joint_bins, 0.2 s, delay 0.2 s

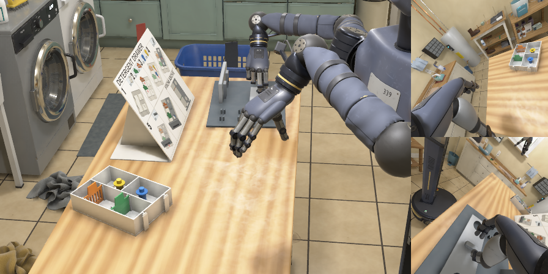R joints 110 126 -107 80 114 -99 -107, 142 -632 953, 0 0 -100, 44 90 0, 30, tips 14 24 124, 24 69 125, 7 70 125, -10 40 66, -21 39 59. L joints 109 32 -79 118 77 -98 84, 466 65 1202, 0 0 -100, -100 0 0, 96, tips 15 12 123, 21 -106 124, 4 -106 125, -13 -107 122, -28 -104 102. Torso joints 734. Base. Camera 946 1132 1909, -27 -82 -51, -94 34 -4

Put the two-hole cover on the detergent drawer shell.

137 128 116 124 124 132 124 55 128 129 128 128 126 128 128 126 128 128 128 128 128 128 128 128 128 128 128 128 128 128 255 128 128 128 128 128 128 128 128 128 128 128 128 128 128 128 128 128 128 128
